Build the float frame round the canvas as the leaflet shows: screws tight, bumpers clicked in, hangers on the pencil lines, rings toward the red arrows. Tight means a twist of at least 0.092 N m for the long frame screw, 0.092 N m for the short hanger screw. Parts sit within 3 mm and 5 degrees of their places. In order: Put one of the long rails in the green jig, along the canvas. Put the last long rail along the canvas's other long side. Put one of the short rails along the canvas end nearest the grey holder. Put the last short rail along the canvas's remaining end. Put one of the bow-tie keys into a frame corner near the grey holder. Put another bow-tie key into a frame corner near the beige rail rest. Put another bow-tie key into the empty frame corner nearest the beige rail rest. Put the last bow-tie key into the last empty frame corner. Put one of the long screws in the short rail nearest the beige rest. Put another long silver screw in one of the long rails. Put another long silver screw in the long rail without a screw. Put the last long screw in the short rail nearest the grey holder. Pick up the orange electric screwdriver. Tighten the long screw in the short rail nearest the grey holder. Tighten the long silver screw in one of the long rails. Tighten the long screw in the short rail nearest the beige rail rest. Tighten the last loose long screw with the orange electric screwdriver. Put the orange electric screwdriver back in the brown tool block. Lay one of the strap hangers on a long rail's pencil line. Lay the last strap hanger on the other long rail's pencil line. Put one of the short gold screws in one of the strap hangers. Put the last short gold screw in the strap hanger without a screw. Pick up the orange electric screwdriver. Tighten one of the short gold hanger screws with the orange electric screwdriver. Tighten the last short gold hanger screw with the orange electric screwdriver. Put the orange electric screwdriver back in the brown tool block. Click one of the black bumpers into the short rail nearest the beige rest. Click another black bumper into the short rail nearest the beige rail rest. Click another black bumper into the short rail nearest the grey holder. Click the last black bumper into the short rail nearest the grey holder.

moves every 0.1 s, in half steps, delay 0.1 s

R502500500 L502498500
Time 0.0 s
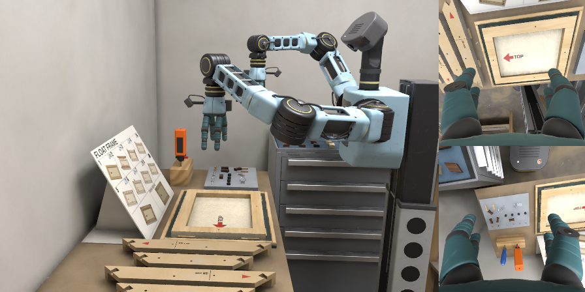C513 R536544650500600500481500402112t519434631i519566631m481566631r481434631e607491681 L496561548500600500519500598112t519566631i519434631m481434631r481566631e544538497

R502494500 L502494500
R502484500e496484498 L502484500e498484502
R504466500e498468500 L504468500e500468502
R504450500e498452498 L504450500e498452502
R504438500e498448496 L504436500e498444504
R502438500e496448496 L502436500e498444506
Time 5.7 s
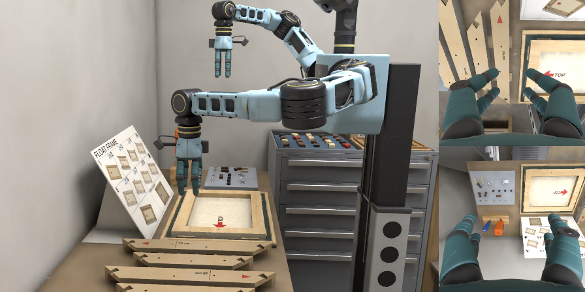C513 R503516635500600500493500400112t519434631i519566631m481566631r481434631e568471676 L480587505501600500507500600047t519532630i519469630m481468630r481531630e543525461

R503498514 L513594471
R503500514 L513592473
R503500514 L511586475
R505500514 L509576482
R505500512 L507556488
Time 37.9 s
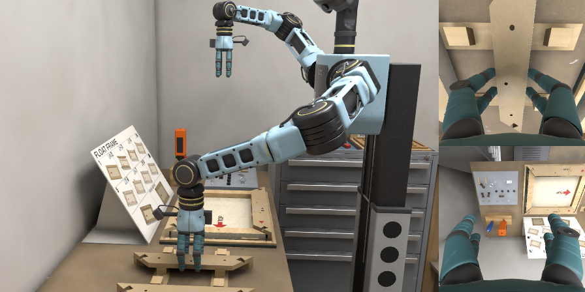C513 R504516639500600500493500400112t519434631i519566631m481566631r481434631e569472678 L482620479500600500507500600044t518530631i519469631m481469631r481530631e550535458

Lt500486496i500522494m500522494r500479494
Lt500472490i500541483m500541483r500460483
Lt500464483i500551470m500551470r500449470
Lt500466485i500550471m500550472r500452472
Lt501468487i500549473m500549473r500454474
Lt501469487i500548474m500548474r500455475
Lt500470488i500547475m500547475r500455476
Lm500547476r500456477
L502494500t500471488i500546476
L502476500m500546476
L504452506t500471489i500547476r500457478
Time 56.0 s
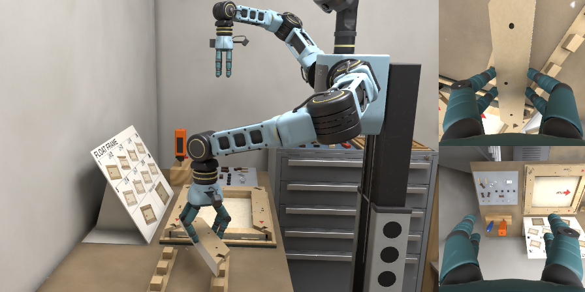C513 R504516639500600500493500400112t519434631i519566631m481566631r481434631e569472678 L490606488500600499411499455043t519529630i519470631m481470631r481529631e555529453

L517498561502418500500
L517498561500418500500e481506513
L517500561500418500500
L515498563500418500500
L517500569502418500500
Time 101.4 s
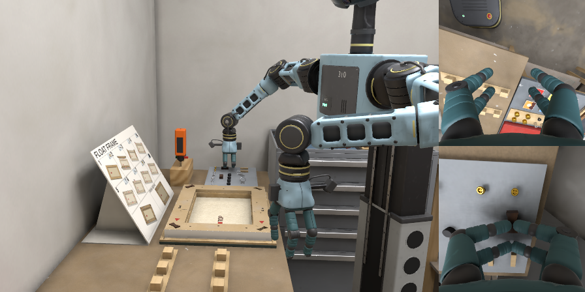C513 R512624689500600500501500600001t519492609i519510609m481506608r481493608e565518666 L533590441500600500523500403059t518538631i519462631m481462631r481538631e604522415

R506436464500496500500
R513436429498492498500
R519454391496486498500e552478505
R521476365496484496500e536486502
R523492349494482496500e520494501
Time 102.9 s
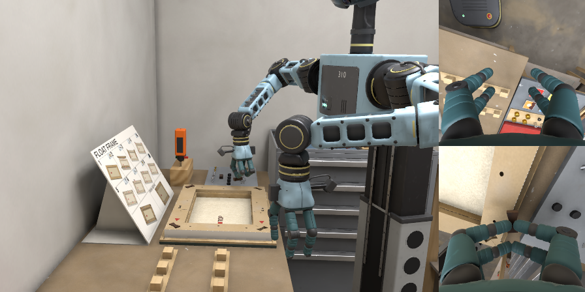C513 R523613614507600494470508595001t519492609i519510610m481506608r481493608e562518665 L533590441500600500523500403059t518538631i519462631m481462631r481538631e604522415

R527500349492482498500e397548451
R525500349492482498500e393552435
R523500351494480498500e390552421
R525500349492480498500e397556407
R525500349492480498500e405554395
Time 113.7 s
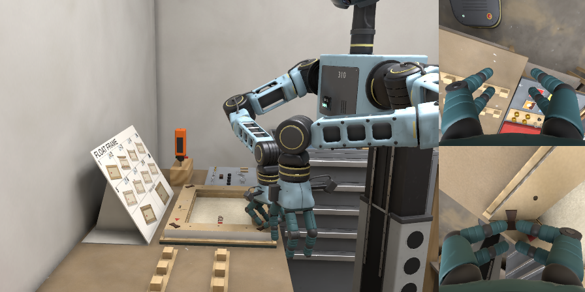C513 R533619524500600500435500576013t519485609i519514609m481514609r481486609e517546596 L533590441500600500523500403059t518538631i519462631m481462631r481538631e605522415

R500494502
hold
hold
hold
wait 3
R500478510500504502500
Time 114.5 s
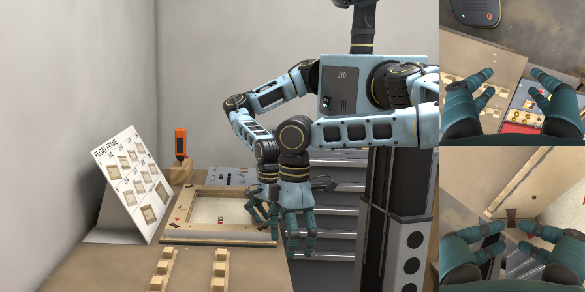C513 R533618524500600500435500576018t519483609i519517609m481517609r481483609e517545596 L534590441500600500523500403059t518538631i519462631m481462631r481538631e605522415

R497460524500512502500
R487458565498534500500
R475476607498556500500
R469490640496572498500
R467498652496576498500
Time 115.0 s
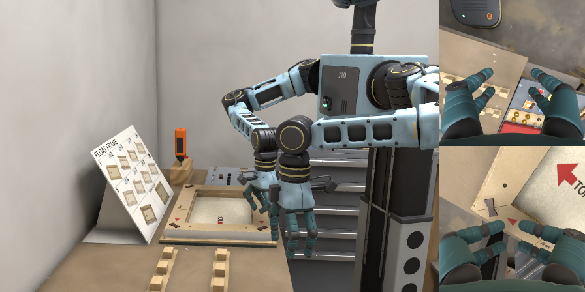C513 R530612538499600498458501591018t519483609i519517609m481517609r481483609e517542614 L534590441500600500523500403059t518538631i519462631m481462631r481538631e605522415

R468500656498578498500
R467502654498578498500
R467502654500580496500
R465502654498580496500
R465502654498580496500
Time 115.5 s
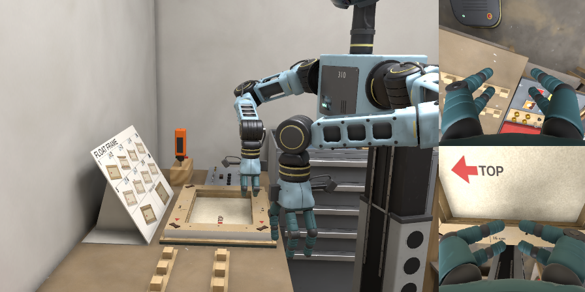C513 R523612568500600496509504599018t519483609i519517609m481517609r481483609e529537641 L534590441500600500523500403059t518538631i519462631m481462631r481538631e605522415

R465502654498578496500
R467502654498578496500
R467500652498578496500
R467500652498578496500
R465500650498576494500
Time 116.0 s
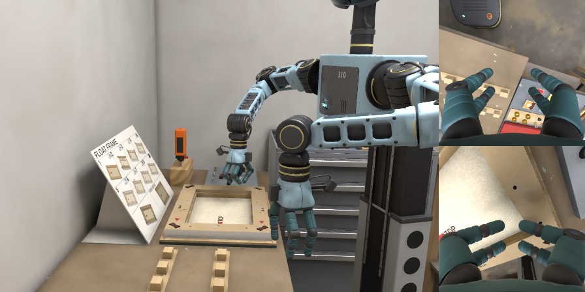C513 R516612601500600493563506577018t519483609i519517609m481517609r481483609e551524661 L534590441500600500523500403059t518538631i519462631m481462631r481538631e605522415

R465500652498576494500
R465502652498578494500
R465502652498578494500
R467502648498576494500e526490507
R470514634498570494500
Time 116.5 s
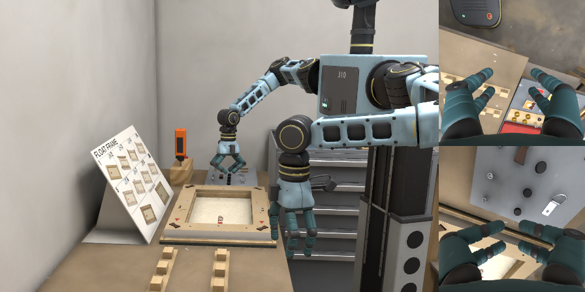C513 R508613634500600490596503529018t519483609i519517609m481517609r481483609e565515666 L533590441500600500523500403059t518538631i519462631m481462631r481538631e605522415

R475526613500560496500
R484532575500538498500
R492530538
R501520512502506500500
R502510500
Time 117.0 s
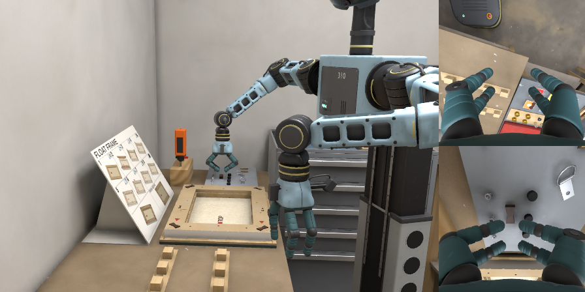C513 R503618653499599489600500496018t519483609i519517609m481517609r481483609e564516666 L533590441500600500523500403059t518538631i519462631m481462631r481538631e605522415

hold
hold
hold
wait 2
R502498498
R502498496
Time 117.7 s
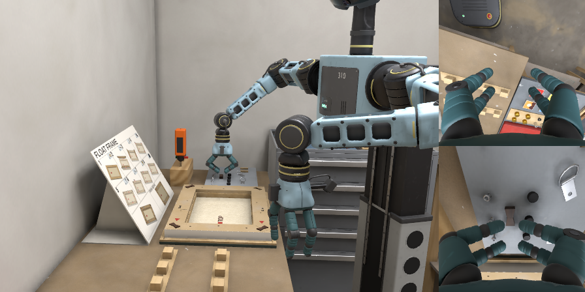C513 R503619653499600490600500495018t519483609i519517609m481517609r481483609e564517666 L533590441500600500523500403059t518538631i519462631m481462631r481538631e605522415

hold
hold
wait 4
R500506500
R498514500
R498522500
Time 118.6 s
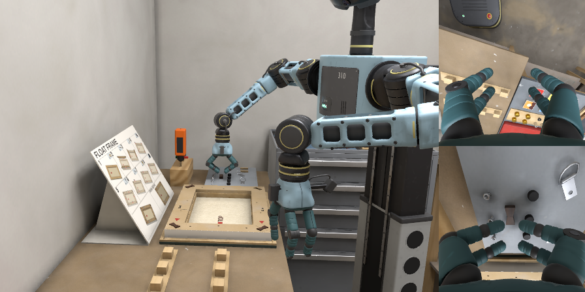C513 R503619652499600490600500495018t519483609i519517609m481517609r481483609e564517666 L533590441500600500523500403059t518538631i519462631m481462631r481538631e605522415

R498524500
R500520498
R502512500
R502506500500500500500
hold
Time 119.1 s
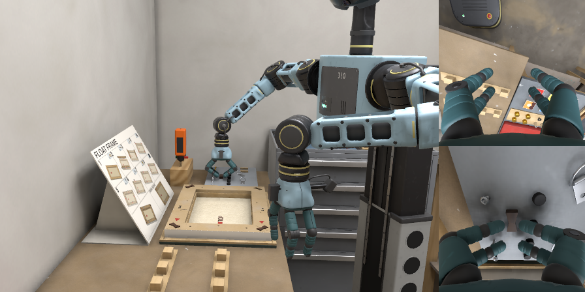C513 R503624652499599490600500495018t519483609i519517609m481517609r481483609e561519665 L533590441500600500523500403059t518538631i519462631m481462631r481538631e605522415

hold
hold
Rt500505500i500495500m500495500r500505500
hold
Rt500505500i500495500m500495500r500505500
Rt500505500i500495500m500495500r500505500
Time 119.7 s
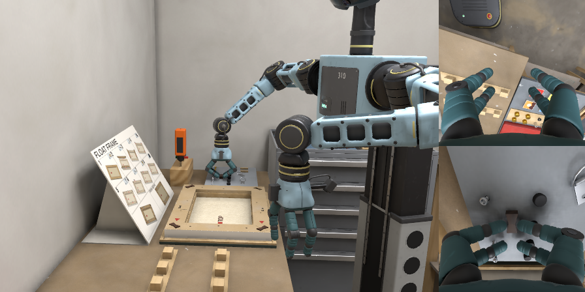C513 R503624652499599490600500495010t519487609i519513609m481513609r481487609e561519665 L533590441500600500523500403059t518538631i519462631m481462631r481538631e605522415

Rt500505500i500495500m500495500r500505500
Rt500503500i500497500m500495500r500505500
Rt500499500i500500499m500495500r500505500
Rt500502499i500497498m500499499r500501499
Rt500504497i500495496m500498497r500502497
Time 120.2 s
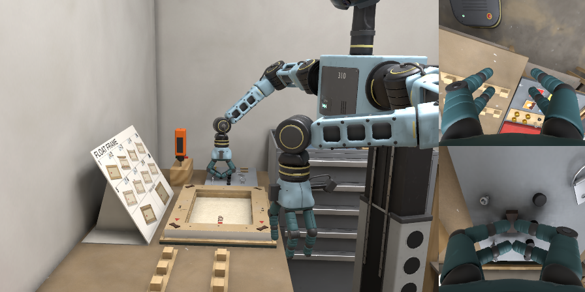C513 R503624652499599490600500495004t519490610i519511610m481507610r481493610e561519665 L533590441500600500523500403059t518538631i519462631m481462631r481538631e605522415

Rm500498497r500502497
Rm500497498r500503498
Ri500496498
Rt500503499r500502499
Rm500498498
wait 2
R504480498t500503498
R508458494500496498500
R523438475502488498500i500496498m500498499
R544436450504476494500t500502499m500499499r500501499
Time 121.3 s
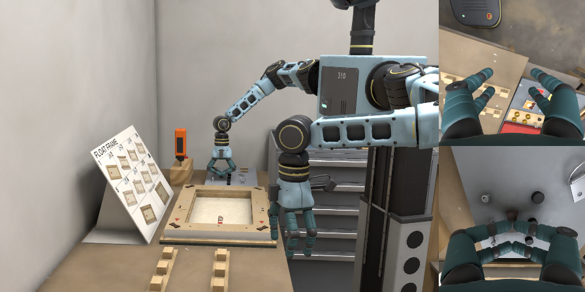C513 R503621652500600490600500496001t519492609i519510609m481506608r481494608e562518665 L533590441500600500523500403059t518538631i519462631m481462631r481538631e605522415

R568454423508462492500m500498499
R585476402507452488500t500502498r500502498
R595494391507448486500i500495497
R597502387505446484500
R599502387505446482500
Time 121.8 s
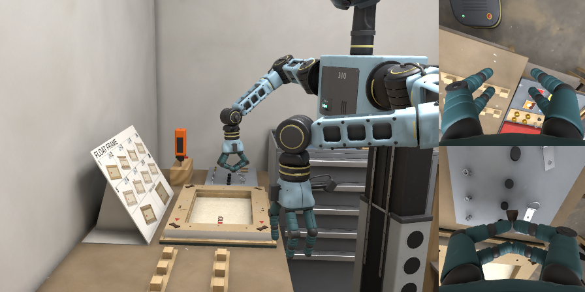C513 R517613636507600496597494522001t519492609i519509609m481506608r481494608e568513666 L534590441500600500523500403059t518538631i519462631m481462631r481538631e605522415

R599504387503446482500r500502499
R597504391503448482500
R589506398501452482500
R566512425501464486500
R542516454500478490500e461532486
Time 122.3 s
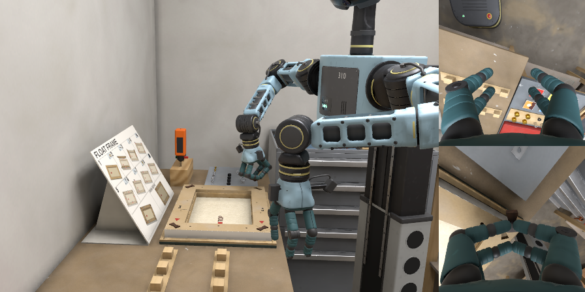C513 R537613612519598505580481557001t519492609i519509609m481506608r481494608e560519665 L534590441500600500523500403059t518538631i519462631m481462631r481538631e605522415

R519514481e476514491
hold
hold
hold
hold
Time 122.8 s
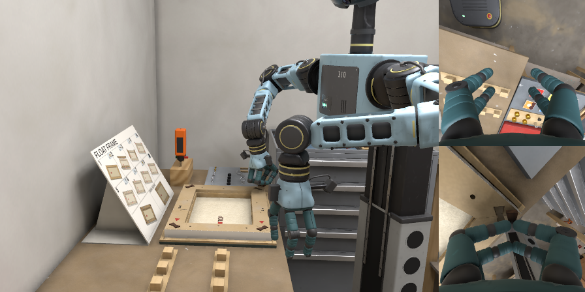C513 R542616606523597507573478565001t519492609i519509609m481506608r481494608e555523663 L534590441500600500523500403059t518538631i519462631m481462631r481538631e605522415

hold
hold
R502500502
R502500504
hold
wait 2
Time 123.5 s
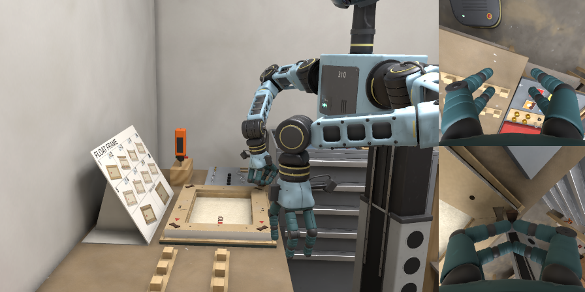C513 R542616607523597507573478565001t519492609i519509609m481506608r481494608e556523663 L533590441500600500523500403059t518538631i519462631m481462631r481538631e605522415

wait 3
R494502494514500491500
R485506489527498485500
R481508485525498487500
R483510487516498493500
R492510492t500502499i500496497
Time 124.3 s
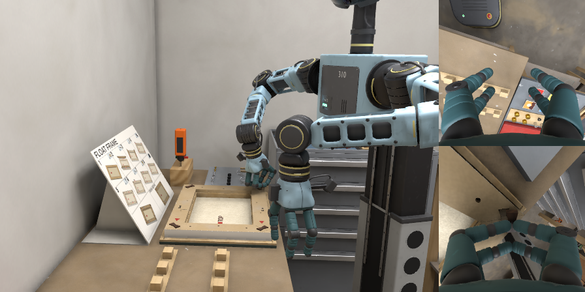C513 R539617605530593519570465562001t519492609i519509609m481506608r481494608e546529658 L533590441500600500523500403059t518538631i519462631m481462631r481538631e604522415

R498510496m500499499r500501499
hold
R502504500
R500502500t500502499
R498502498
